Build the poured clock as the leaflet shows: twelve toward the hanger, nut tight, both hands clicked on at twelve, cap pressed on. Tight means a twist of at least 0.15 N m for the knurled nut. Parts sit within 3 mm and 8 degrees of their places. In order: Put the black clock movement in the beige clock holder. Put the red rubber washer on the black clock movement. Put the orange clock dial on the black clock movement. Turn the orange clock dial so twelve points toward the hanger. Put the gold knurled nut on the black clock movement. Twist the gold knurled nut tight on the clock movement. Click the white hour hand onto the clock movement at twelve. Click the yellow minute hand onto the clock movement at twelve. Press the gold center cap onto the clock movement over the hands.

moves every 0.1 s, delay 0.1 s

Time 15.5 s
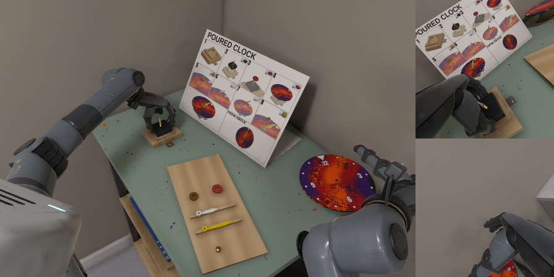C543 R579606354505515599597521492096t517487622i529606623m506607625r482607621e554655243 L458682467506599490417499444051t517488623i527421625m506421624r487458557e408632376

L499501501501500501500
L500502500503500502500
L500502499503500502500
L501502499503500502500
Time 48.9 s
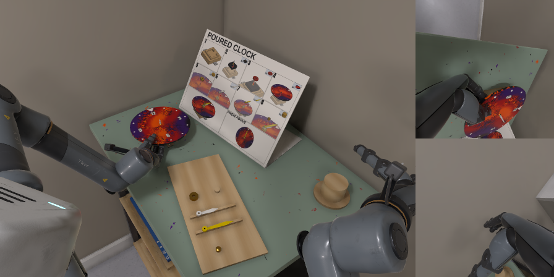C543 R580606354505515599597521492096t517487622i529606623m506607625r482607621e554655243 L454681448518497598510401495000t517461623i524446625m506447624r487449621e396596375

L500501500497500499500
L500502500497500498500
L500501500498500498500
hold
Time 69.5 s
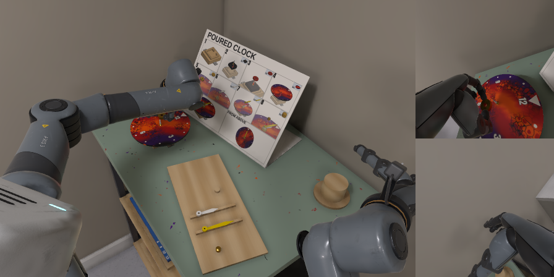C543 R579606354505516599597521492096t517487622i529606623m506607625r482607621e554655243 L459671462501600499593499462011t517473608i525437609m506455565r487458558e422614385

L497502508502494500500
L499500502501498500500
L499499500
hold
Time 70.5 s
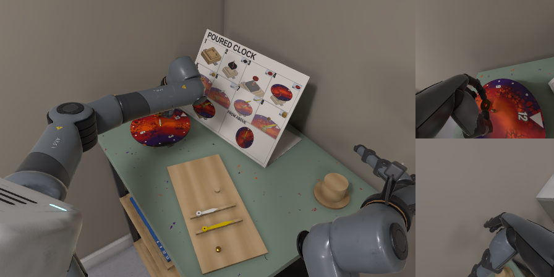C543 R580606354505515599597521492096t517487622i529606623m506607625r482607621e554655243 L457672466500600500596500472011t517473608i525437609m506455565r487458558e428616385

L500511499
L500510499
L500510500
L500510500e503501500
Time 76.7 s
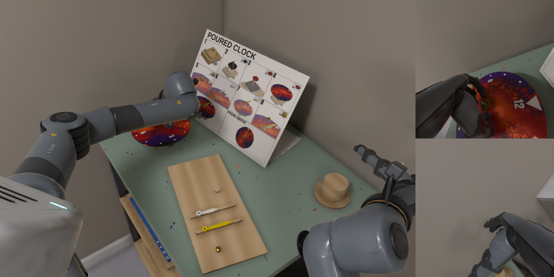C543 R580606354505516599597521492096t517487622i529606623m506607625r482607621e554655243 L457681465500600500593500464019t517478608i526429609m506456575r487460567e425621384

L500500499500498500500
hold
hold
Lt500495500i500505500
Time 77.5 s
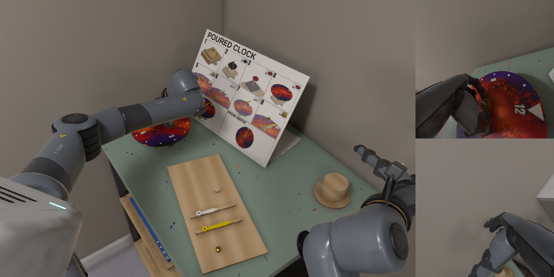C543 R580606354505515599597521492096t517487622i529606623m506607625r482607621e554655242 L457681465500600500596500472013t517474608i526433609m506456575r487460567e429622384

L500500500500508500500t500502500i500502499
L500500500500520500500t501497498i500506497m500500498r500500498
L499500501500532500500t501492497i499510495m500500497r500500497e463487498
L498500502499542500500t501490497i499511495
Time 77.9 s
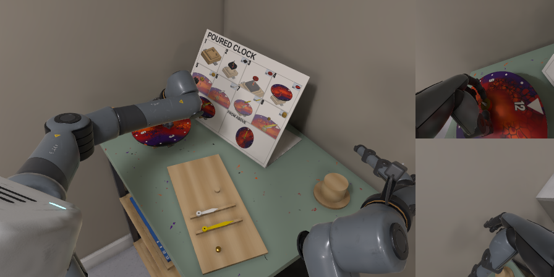C543 R580606354505515599597521492096t517487622i529606623m506607625r482607621e554655242 L457681465500600500590500457012t517474607i526436609m506456575r487460566e423621383

L499499502499549499500i499510496m500500497r500500497
L499499502499552499500t501490497i499511496m500500497r500500497
L500500502500553499500t502489496i499511495m500500497r500500497e466471490
L500500502500553499500m500500497r500500497
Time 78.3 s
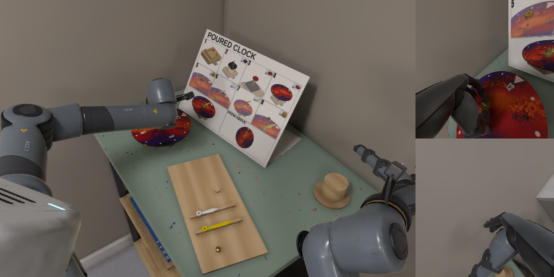C543 R579606354505515599597521492096t517487622i529606623m506607625r482607621e554655243 L456681466500600500551500414010t517473607i525437609m506456571r487460563e405612380

L501500501499551499500m500500497r500500497
L501500501500543499500
Re500500500 L501501501500535499500t503490496m500500497r500499498e499489499
L500501501500530500500
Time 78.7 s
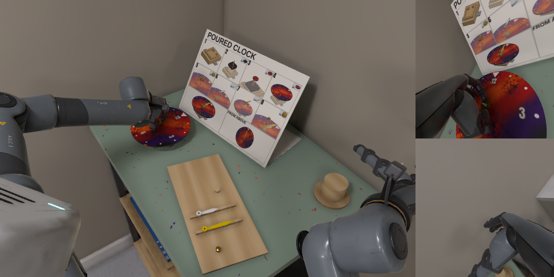C543 R579606354505515599597521492096t517487622i529606623m506607625r482607621e554655243 L457681467500600500471500404009t516472607i525437609m506456567r487460559e397602377

L500501501500529500500
L501501501500529500500m500499498r500499499
L502500501500530500500
L502500501500530500500e511528505
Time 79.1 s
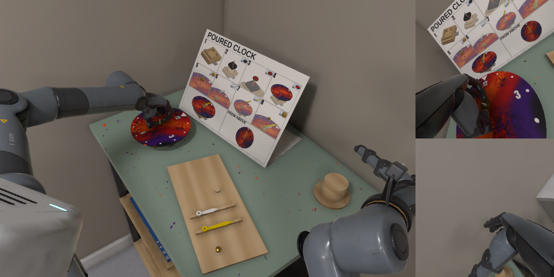C543 R580606354505515599597521492096t517487622i529606623m506607625r482607621e554655243 L457681468500600500432500427009t516472607i525437609m506456564r487459557e399602378

L501501501500529500500
L500501500500526500500
L501501499500516500500
hold
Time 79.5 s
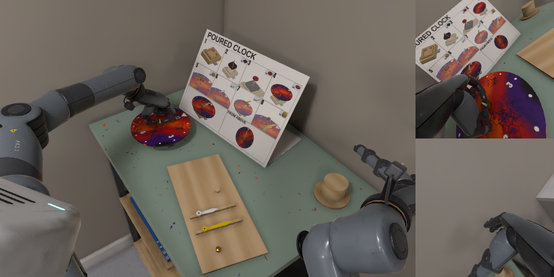C543 R579606354505515599597521492096t517487622i529606623m506607625r482607621e554655243 L458681468500600500408500461010t516472607i525437609m506455563r487458557e405613380

hold
L500501499500500501500
hold
L500501500t503493497i499509496r500499500
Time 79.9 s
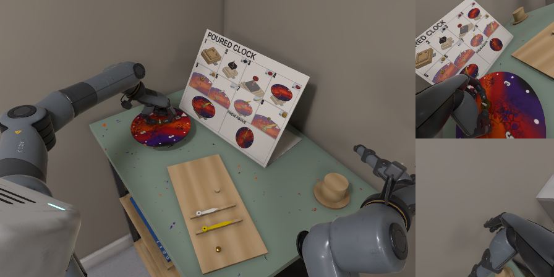C543 R579606354505515599597521492096t517487622i529606623m506607625r482607621e554655243 L458681468500600500406500465010t516472607i525437609m506455563r487458557e407614381

L500500500500497500500t501497499i500503499
L499500500500493500500t500501500i500499500r500501500
L498500501500481500500t500502500r500501500
L498500501500469501500t500503500i500498500
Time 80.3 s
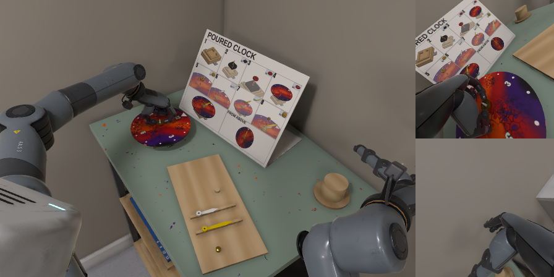C543 R579606354505515599597521492096t517487622i529606623m506607625r482607621e554655243 L458681468500600500408500461010t516472607i525436609m506455563r486458557e405613380

L498499499501466500500t500503500i500498500
L498499498501469499500t501505500i501494500m500500502r500500502
L499500498501470499500t501503500m500501505r500501505
L500500498500468500500m500500506r500501505
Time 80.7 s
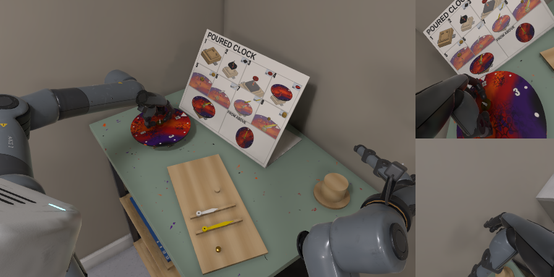C543 R580606354505515599597521492096t517487622i529606623m506607625r482607621e554655243 L457681468499600499435499424016t516476607i526433609m506455564r487458557e398604377

L501500498500466500500t501500500m500500506r500501506
L500499499501464500500m500500506r500500505
L499500498501459500500i500501499m500501505r500500504
L500500498501452500500
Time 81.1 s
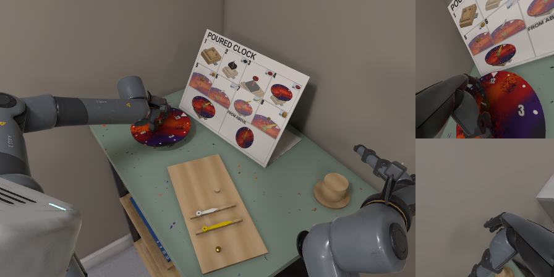C543 R580606354505515599597521492096t517487622i529606623m506607625r482607621e554655243 L457681467499600499479499402019t517478607i526429609m506456571r487460564e397603377

L501500498501448500500
L501499498501447500500m500500501
L502500497500446501500
L502500497500446501500
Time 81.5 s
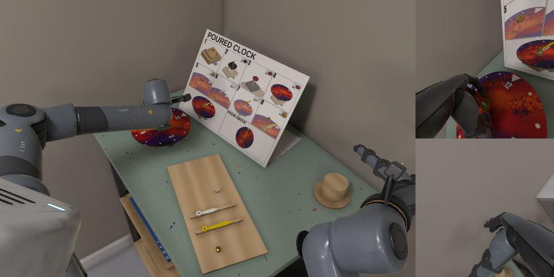C543 R579606354505516599597521492096t517487622i529606623m506607625r482607621e554655243 L456681466501600500551500414018t517478607i526430609m506456574r487460566e406614380

L503500497500454501500
L503500497500464501500
L502500498500478501500
L501500498499491500500
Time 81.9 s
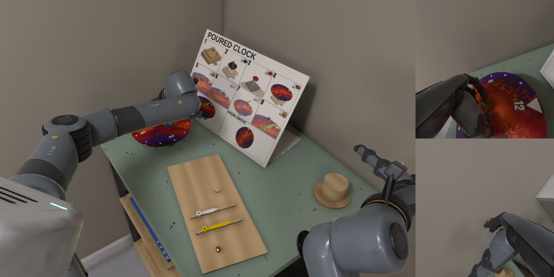C543 R580606354505516599597521492096t517487622i529606623m506607625r482607621e554655243 L457681465500600500594500465018t517478607i526430609m506456575r487460566e426623383

L499500499e503497501
L499500500500500500500e500496501
L500500500
hold
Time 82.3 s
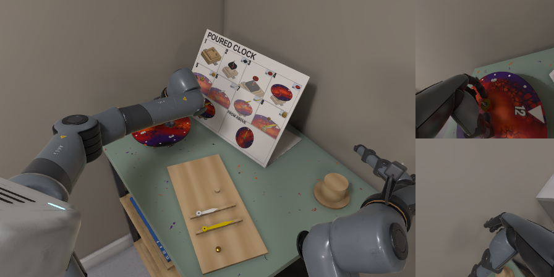C543 R579606354505515599597521492096t517487622i529606623m506607625r482607621e554655243 L457681465500600500596500473018t517478607i526430609m506456575r487460566e429622384

Lt500495500i500504500
L500500500500501500500
Li500504500
L499500500500501500500t500498500i500504500
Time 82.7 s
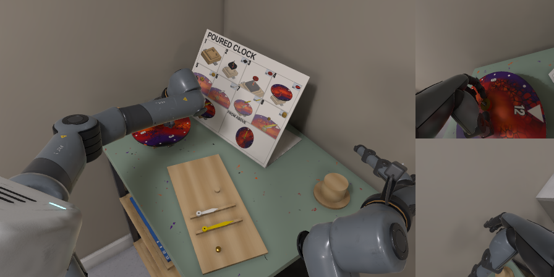C543 R580606354505515599597521492096t517487622i529606623m506607625r482607621e554655242 L457681465500600500596500472015t517476607i526432609m506456575r487460566e429622384

L499500500500503500500i500502500
L500500500500506500500t500503500i500501500
L500500500500515500500t501498498i500504498m500500498r500500499
L499500501499527500500t501493497i499508496m500500497r500500497
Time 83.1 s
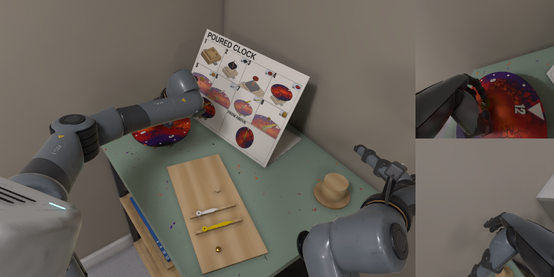C543 R580606354505515599597521492096t517487622i529606623m506607625r482607621e554655243 L457681465500600500595500469011t517473608i526435609m506456575r487460566e427622384

L498500502499538500500t501490497i499510495m500500497
L498499502500547499500t500495499i499505498m500500497r500500497
L499500502500551499500t501494498i500506497m500500497r500500497e454472490
L500500502499552499500t501493498i499507497m500500497
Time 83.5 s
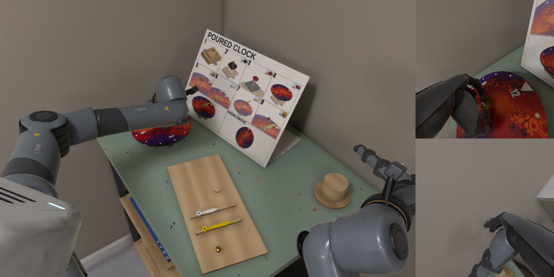C543 R580606354505515599597521492096t517487622i529606623m506607625r482607621e554655242 L456681466500600500565500424010t517473607i525436608m506456572r487460563e410617381

L500500502499553499500t501492497i499509496m500500497r500500497
L501500502499553499500m500500497
L501500502500547499500t501490496i499511495m500500497r500499497
Re501500500 L501500502500538499500m500500497e497486499
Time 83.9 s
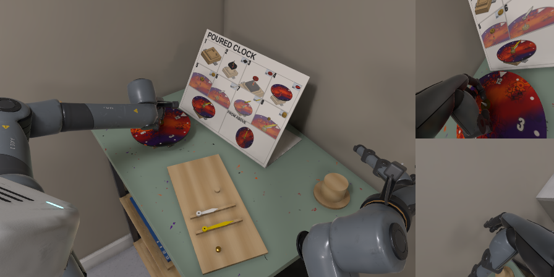C543 R579606354505515599597521492096t517487622i529606623m506607625r482607621e553654242 L457681467499600499492499400009t517472607i526436608m506456568r487459560e398606377

L501500501500533500500
L501500502500531500500t502490496i499512495m500499498r500499498
L501501502500530500500
L501501501500530500500
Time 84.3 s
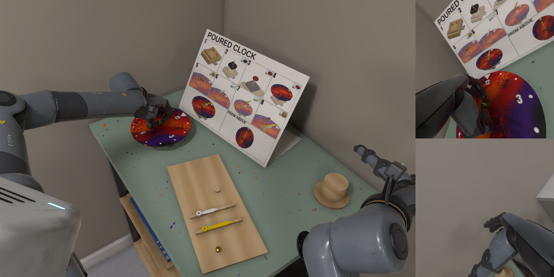C543 R580606354505515599597521492096t517487622i529606623m506607625r482607621e554654242 L457681467499600499443499418009t517472607i525436608m506456565r487458558e398602377

L502501501500530500500e511526505
L502501501500529500500
L501501500500527500500
L501501500499519500500
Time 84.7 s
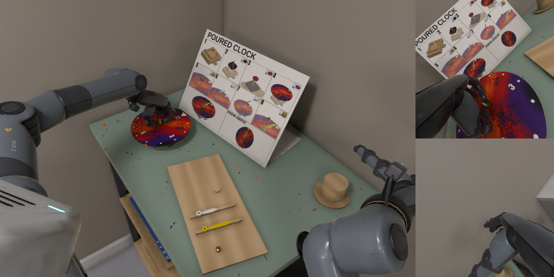C543 R579606354505515599597521492096t517487622i529606623m506607625r482607621e554655243 L458681468500600500413500450010t517472607i525437609m506455564r486458556e402611379

L501501500499509500500
hold
hold
L500501500500497501500t502490496i499510495
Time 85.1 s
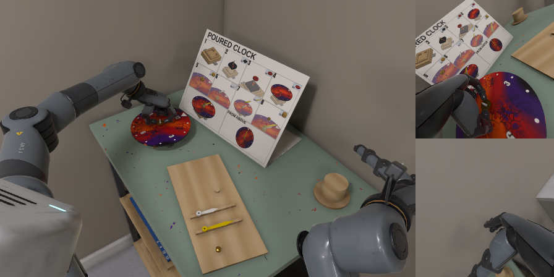C543 R579606354505515599597521492096t517487622i529606623m506607625r482607621e554655243 L458681468500600500406500466010t517472607i525437609m506455564r486458556e407615381

L499500500500492501500t501495498i500505498
L498500501501480501500t500501500i500499500
L497500500501469500500
L497500499501467499500t500502500i500498500
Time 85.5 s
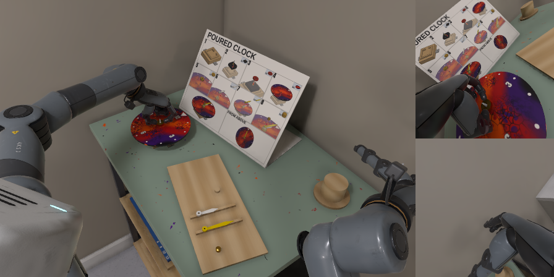C543 R580606354505515599597521492096t517487622i529606623m506607625r482607621e554655243 L458681468499600500412499453010t517472608i525437609m506455564r486458556e403612379

L498501498500468499500t500503500i500498500
L499501498500469500500t500504500i500496500
L500500498500467500500i501494500m500501505r500501504
L500499498501465499500t501502500m500501507r500502506
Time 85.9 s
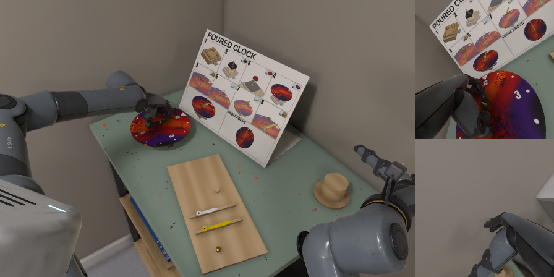C543 R580606354505515599597521492096t517487622i529606623m506607625r482607621e554655243 L457681468499600499444499417015t517476607i526433609m506455564r486458556e397604377

L500499498501463499500i500498500m500501507r500502508
L500500498501458500500m500500506
L501500498501452500500m500500504r500500504
L501500498501448500500
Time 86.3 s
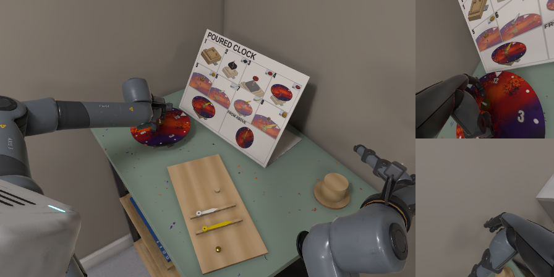C543 R579605354505515599597521492096t517487622i529606623m506607625r482607621e554655243 L457681467500600499497499400018t517478607i526429609m506456572r487460564e398606377

L501500498500446500500
L502500497500446501500m500500501r500500501
L502499497500447501500
L503500497500455501500
